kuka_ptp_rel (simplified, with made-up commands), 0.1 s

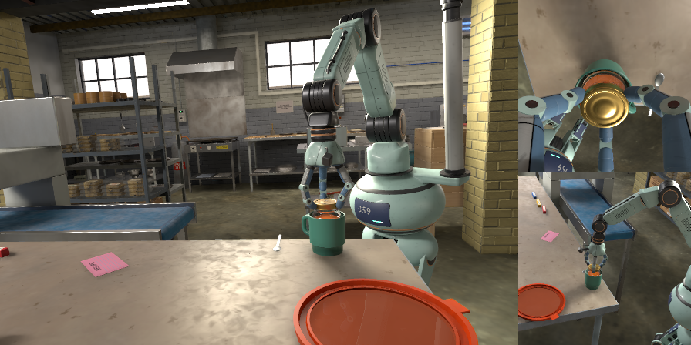R joints -18 27 96 -2 50 92, 483 164 124, 0 1 -100, 29 -96 -1, 53, tips 0 -34 145, 30 17 146, -29 19 145. Torso joints 293. Camera 1075 708 334, -58 -80 -16, -80 60 -6

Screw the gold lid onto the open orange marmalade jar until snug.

PTP_REL {A1 0.00, A2 0.10, A3 -0.03, A4 0.00, A5 -0.05, A6 0.00}
GRIP(37.8)
SET_thumb({thumb_x 0.0, thumb_y -11.1, thumb_z 6.7})
SET_index({index_x 10.7, index_y 6.4, index_z 9.5})
SET_middle({middle_x -10.8, middle_y 6.2, middle_z 9.5})
